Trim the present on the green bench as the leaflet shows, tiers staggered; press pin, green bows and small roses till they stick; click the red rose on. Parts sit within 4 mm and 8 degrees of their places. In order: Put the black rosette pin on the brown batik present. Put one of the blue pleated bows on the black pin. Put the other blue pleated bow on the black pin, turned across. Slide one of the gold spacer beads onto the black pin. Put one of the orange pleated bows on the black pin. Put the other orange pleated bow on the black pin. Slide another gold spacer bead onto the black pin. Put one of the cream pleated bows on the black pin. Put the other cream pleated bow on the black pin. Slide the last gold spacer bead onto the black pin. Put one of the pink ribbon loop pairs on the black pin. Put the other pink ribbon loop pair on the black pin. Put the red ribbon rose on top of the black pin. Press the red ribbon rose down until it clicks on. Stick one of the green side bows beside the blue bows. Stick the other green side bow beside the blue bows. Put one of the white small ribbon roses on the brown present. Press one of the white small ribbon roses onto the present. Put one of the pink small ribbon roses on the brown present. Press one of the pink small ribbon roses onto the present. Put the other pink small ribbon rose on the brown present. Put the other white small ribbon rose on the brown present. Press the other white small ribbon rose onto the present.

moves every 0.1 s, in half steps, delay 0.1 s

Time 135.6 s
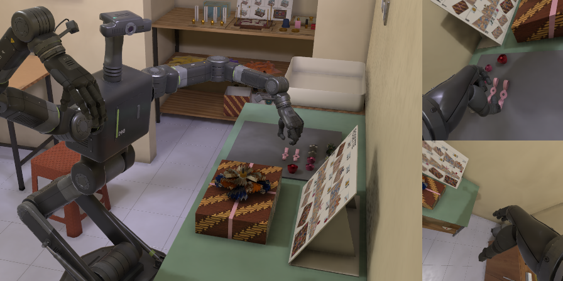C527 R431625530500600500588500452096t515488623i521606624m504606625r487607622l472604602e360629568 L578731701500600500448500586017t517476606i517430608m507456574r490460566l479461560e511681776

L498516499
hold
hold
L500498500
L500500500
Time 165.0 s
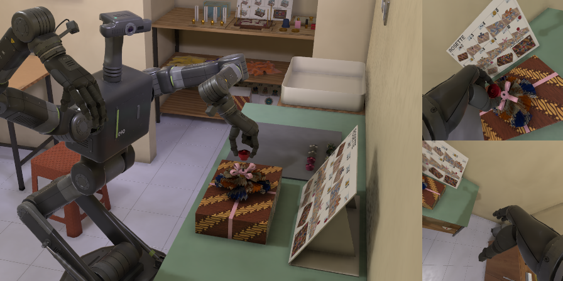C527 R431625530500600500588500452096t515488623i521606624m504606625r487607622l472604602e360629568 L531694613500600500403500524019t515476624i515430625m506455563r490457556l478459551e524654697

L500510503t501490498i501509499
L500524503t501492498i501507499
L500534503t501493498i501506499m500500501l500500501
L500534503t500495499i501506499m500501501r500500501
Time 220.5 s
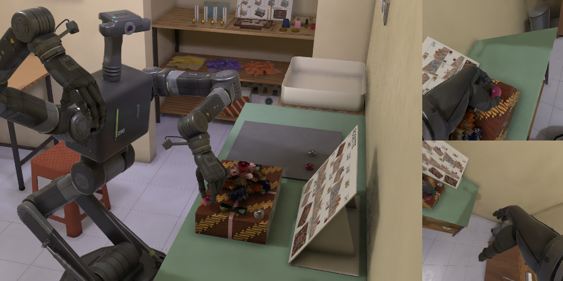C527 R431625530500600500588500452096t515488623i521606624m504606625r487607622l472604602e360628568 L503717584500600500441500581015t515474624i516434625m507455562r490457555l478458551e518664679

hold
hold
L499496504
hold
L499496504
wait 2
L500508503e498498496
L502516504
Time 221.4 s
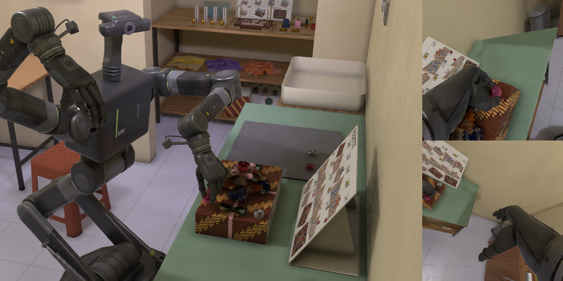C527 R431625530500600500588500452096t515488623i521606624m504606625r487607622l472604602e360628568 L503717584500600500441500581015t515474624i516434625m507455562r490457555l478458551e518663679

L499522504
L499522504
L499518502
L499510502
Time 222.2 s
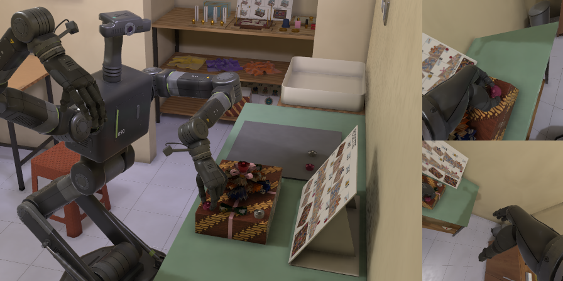C527 R431625530500600500588500452096t515488623i521606624m504606625r487607622l472604602e360629568 L504723585500600500441500581016t515475624i515433625m507455562r490457555l478458551e519666679

Lt500494499i500506499
Lt499500500i500501500
Lt500501500i500499500
Lt500502500i500499500
Lt500502500i500498500
L499498502t500503500i500497500
Lt500503500i500496500
Lt500502500
hold
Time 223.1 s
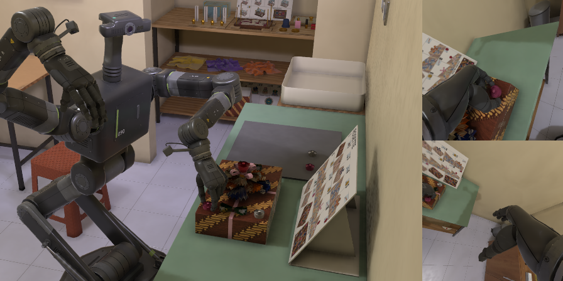C527 R431625530500600500588500452096t515488623i521606624m504606625r487607622l472604602e360629568 L504723585500600500441500581022t515479624i515429625m507455562r490457555l478458551e519666679

hold
L500492503
L499482504
L498474506i500499500m500501503r500502502l500501502
L494474508i500498500m500502507r500501503l500501503
L487480518t500501500m500502508r500502507l501503504
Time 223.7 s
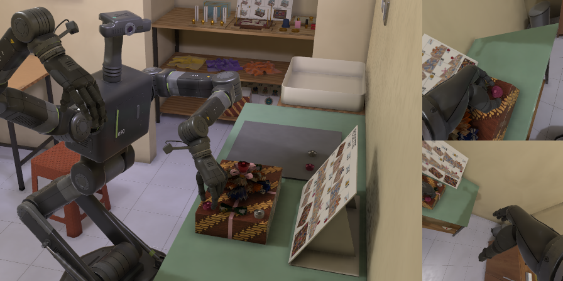C527 R431625530500600500588500452096t515488623i521606624m504606625r487607622l472604602e360629568 L504720585500600500441500581023t515479624i515428625m507455563r490457556l478459551e519665679

L478488529m500501507l501501505
L479498532m500500505r500501503
L486504522r500500502l500500503
L492506511r500500502
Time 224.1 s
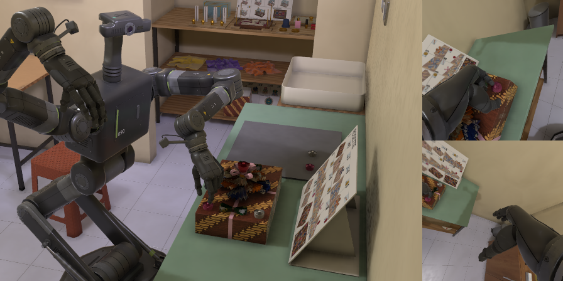C527 R431625530500600500588500452096t515488623i521606624m504606625r487607622l472604602e360629568 L500718589500600500441500581023t515480624i515426625m507457572r490459562l479461557e520663682

L496506505l500500502
Lr500500502e496496495
hold
hold
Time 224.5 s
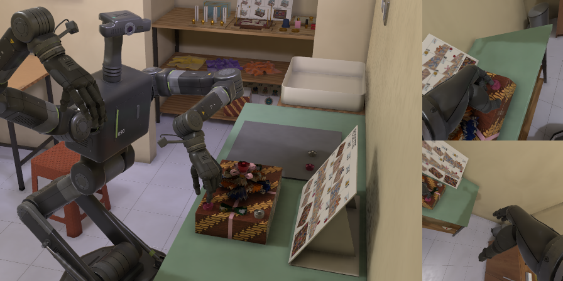C527 R431625530500600500588500452096t515488623i521606624m504606625r487607622l472604602e360629568 L500718590500600499441501581024t515480624i515425625m507457574r490459565l478461559e520663682

hold
L498496503
L499486504
L500468503
L505450506
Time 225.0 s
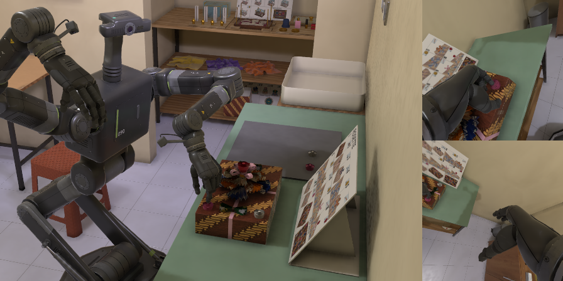C527 R431625530500600500588500452096t515488623i521606624m504606625r487607622l472604602e360629568 L499718590500600500441500581024t515480624i515426625m507457574r490459565l478461559e520662682

L515432516m500500501
L530420530
L553416550500502500500e515462556
L572424567e523468580
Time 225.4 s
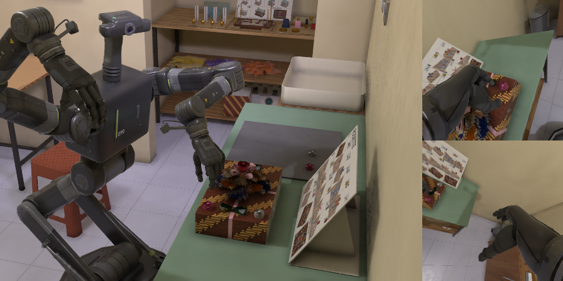C527 R431625530500600500588500452096t515488623i521606624m504606625r487607622l472604602e360629568 L502706593500600500441500581024t515480624i515426625m507457574r490459565l478461559e521657686

L588440579500502500500e527484593
L593458585e527498598
L600470590500502500500e524510598
L601478591500502500500e518512596
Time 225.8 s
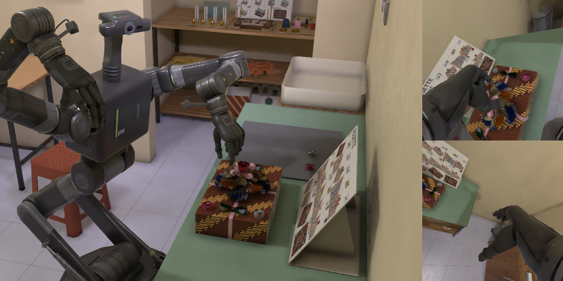C527 R431625530500600500588500452096t515488623i521606624m504606625r487607622l472604602e360629568 L519694607500600500442500582024t515480624i515426625m507457574r490459565l478461559e526653704

L601490591e513518590
L600494590500502500500e508524589
L599498592500504500500e503522582
L599502592
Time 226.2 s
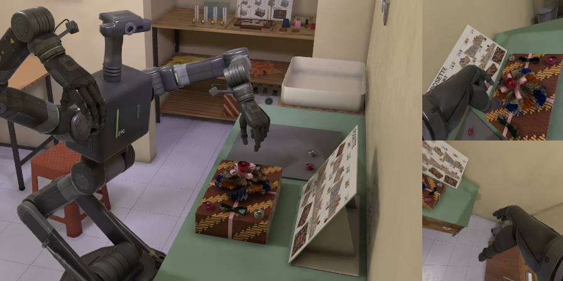C527 R431625530500600500588500452096t515488623i521606624m504606625r487607622l472604602e360629568 L539691624500600500443500582024t515480624i515426625m507457574r490459565l478461559e529656723

L603506593
L601510591500502500500
L600516590
L597522591500502500500e493522545
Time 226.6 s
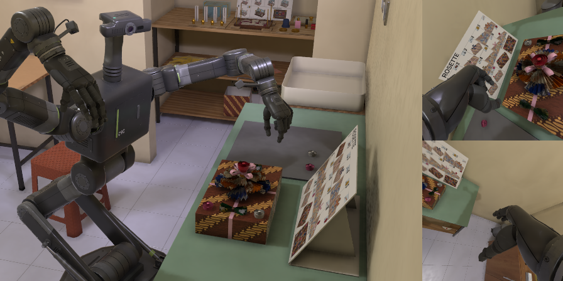C527 R431625530500600500588500452096t515488623i521606624m504606625r487607622l472604602e360629568 L559692642500600500445500583024t515480624i515426625m507457574r490459565l478461559e528662737

L599530592e494522538
L595540587501502498500e494526531
L590552583e497532520
L585566577500502500500e500538513
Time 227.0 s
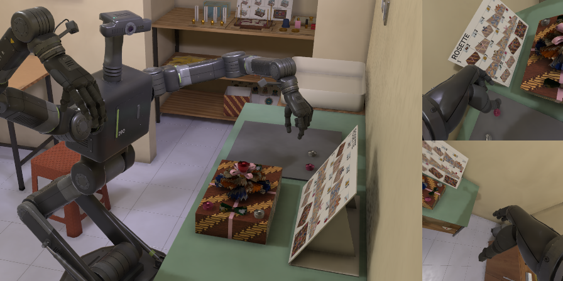C527 R431625530500600500588500452096t515488623i521606624m504606625r487607622l472604602e360629568 L579698659500600500446500584024t515480624i515426625m507457574r490459565l478461559e527667745

L574584568500502500500e501540508
L559600555e501544506
L539598537500502497500e499540504
L520590523
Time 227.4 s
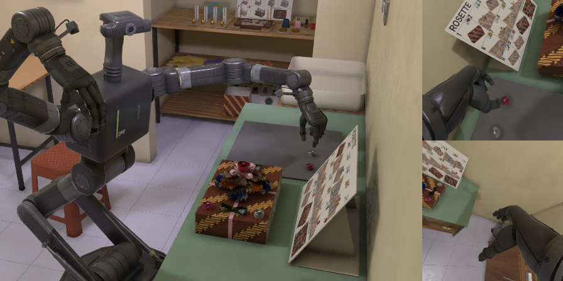C527 R431625530500600500588500452096t515488623i521606624m504606625r487607622l472604602e360629568 L594715673499600500447499585024t515480624i515426625m507457574r490459565l478461559e527675747

L507570510
L502550504500500500500
L500524500
hold
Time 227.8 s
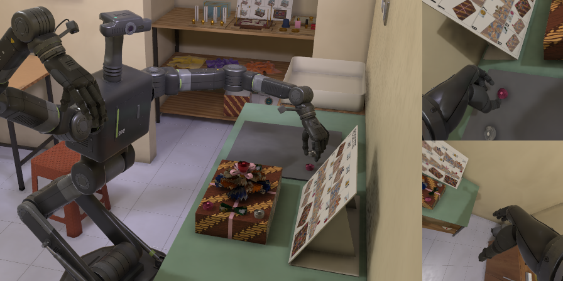C527 R431625530500600500588500452096t515488623i521606624m504606625r487607622l472604602e360629568 L597729676500600500448500585024t515480624i515426625m507457574r490459565l478461559e527681747

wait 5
L497498500
hold
hold
hold
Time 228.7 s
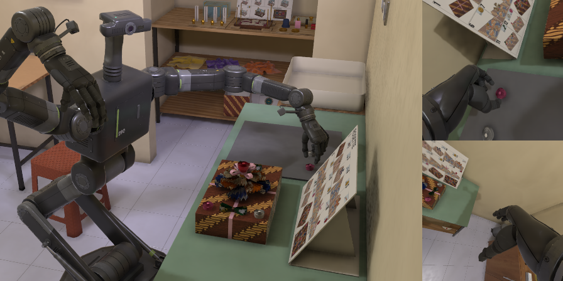C527 R431625530500600500588500452096t515488623i521606624m504606625r487607622l472604602e360629568 L597731675500600500448500585024t515480624i515426625m507457574r490459565l478461559e527682747

L499510502500502500500
L499522502
L497532500
L499530502
L499524502
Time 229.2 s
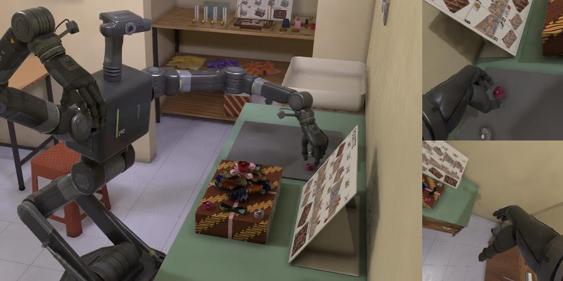C527 R431625530500600500588500452096t515488623i521606624m504606625r487607622l472604602e360629568 L597735675499600500449500586024t515480624i515426625m507457574r490459565l478461559e527684747

L499516502
hold
hold
hold
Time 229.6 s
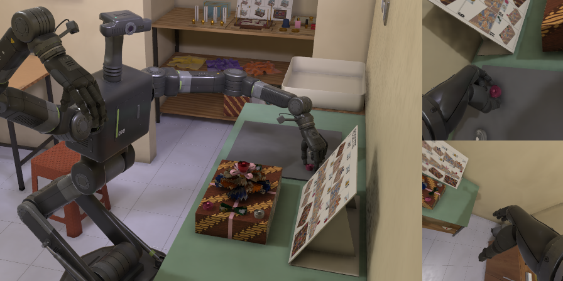C527 R431625530500600500588500452096t515488623i521606624m504606625r487607622l472604602e360629568 L597739675500600500449500586024t515480624i515426625m507457574r490459565l478461559e527686747

Lt500498500i500503500
Lt500492500i500508500
Lt500498500i500502500
Lt501494499i501506499m500500498r500500499l501500499
Lt500498500i500504500m499500500r500500501l501500500
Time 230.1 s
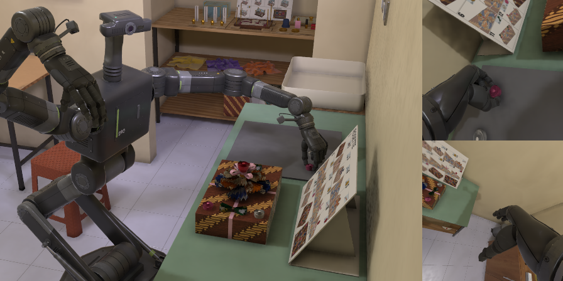C527 R431625530500600500588500452096t515488623i521606624m504606625r487607622l472604602e360629568 L597739675500600500449500586017t515476624i515431625m507457574r490459565l478461559e527686747

hold
Li500502499r500500501
Lt501493499i501506498m500499498r500500498l500500498
Lt501488497i501511497m501500497r500500497
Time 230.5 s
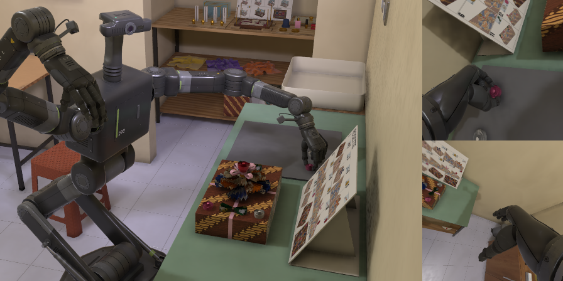C527 R431625530500600500588500452096t515488623i521606624m504606625r487607622l472604602e360629568 L597739675500600500449500586015t515475624i515433625m506457574r490460566l479461559e527686747

Lm501500497l500500497
Lt501488497i501512497m500500497r500500497
Lm500500497l501500498
L499496502m500500497r500500497l501499498
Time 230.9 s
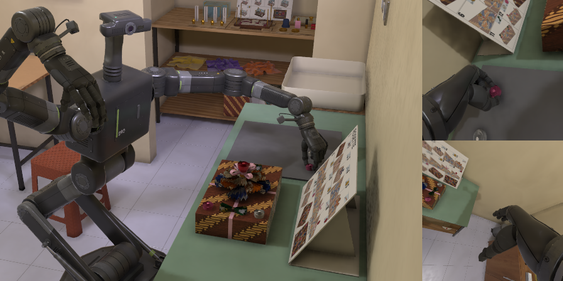C527 R431625530500600500588500452096t515488623i521606624m504606625r487607622l472604602e360629568 L597739675500600500449500586013t515473624i515433625m506456570r491460562l479460556e527686747

L499482502m500500497r499500497l500499498
L497464500
L494442498m500500497r500499497l500500498
L487426490e502464504
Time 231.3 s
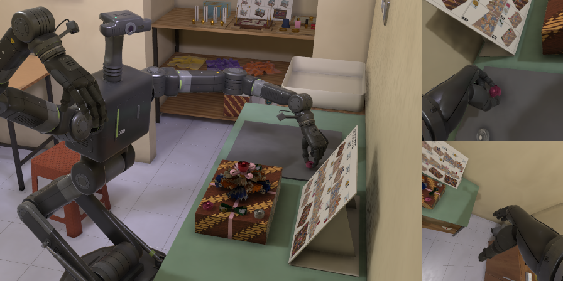C527 R431625530500600500588500452096t515488623i521606624m504606625r487607622l472604602e360629568 L596735675500600500449500586013t515473624i515433625m507456567r490460559l479459554e527684747

L471414476m500500497r500499498l500499498e501456506
L453412459
L435424446
L425440436t500488497m500498499r500499499
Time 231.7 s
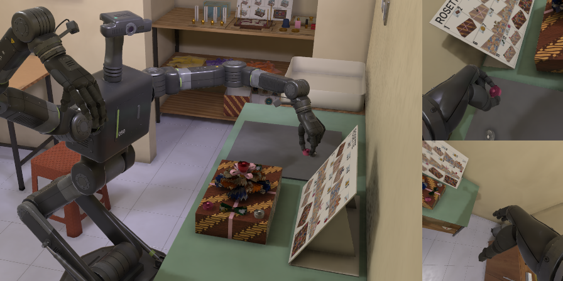C527 R431625530500600500588500452096t515488623i521606624m504606625r487607622l472604602e360629568 L590719670500600500449500586013t515473624i515433625m507456563r490459557l478459552e527677748

L416458429
L414472425
L411484423e506482475
L414492425e507482470
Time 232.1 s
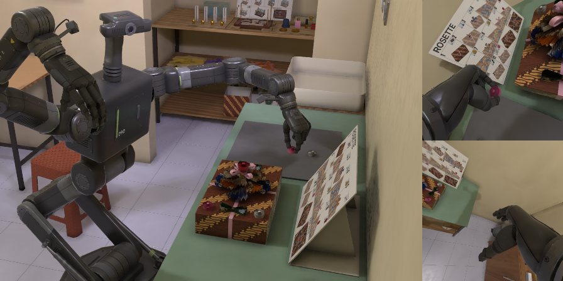C527 R431625530500600500588500452096t515488623i521606624m504606625r487607622l472604602e360629568 L573711655500600500449500586014t514473624i515433625m507455562r490458556l478458551e527673746

L422502434e507488470
L437516447e507498470
L461526468
L482532487
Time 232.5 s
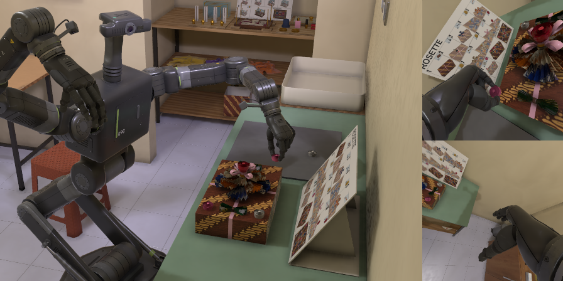C527 R431625530500600500588500452096t515488623i521606624m504606625r487607622l472604602e360629568 L559713643500600500448500586014t514473624i515433625m507455563r490458556l478458551e529671740

L496522499
L500508503
hold
L499498504
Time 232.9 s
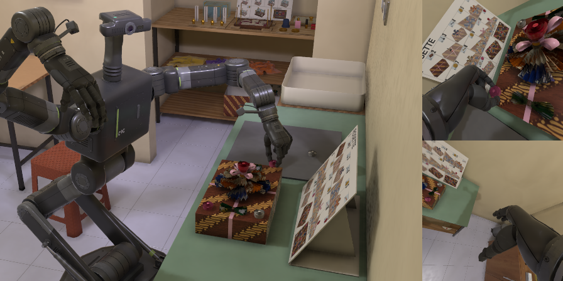C527 R431625530500600500588500452096t515488623i521606624m504606625r487607622l472604602e360629568 L558717642500600500449500586014t514473624i515433625m507455563r490458556l478458551e529672739

hold
L498502503
L498512503
L498520503
L498524503
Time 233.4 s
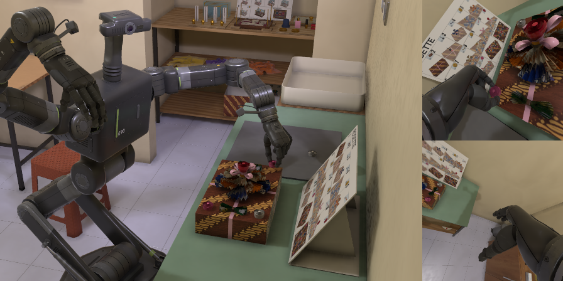C527 R431625530500600500588500452096t515488623i521606624m504606625r487607622l472604602e360629568 L558717642500600500449500586014t514473624i515433625m507455563r490458556l478458551e529673740

L499520502
L499514502
hold
hold
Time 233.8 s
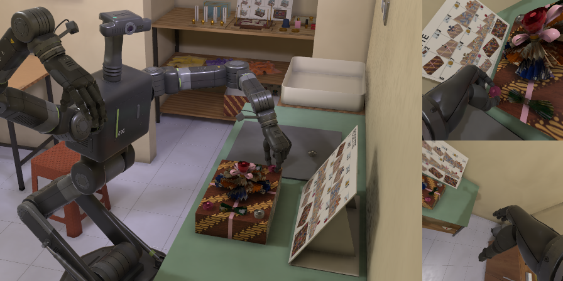C527 R431625530500600500588500452096t515488623i521606624m504606625r487607622l472604602e360629568 L558722642500600500449500586014t514473624i515433625m507455563r490458556l478458551e529675740

L500500503
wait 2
Lt501491498i502509498r500499499
Lt500497499i500503499r500499500
Lt500501500i500499500r500501500
Lt500501500i500499500r500501500
Lt500502500i500498500
Lt500502500i500498500
Lt500504500i500496500
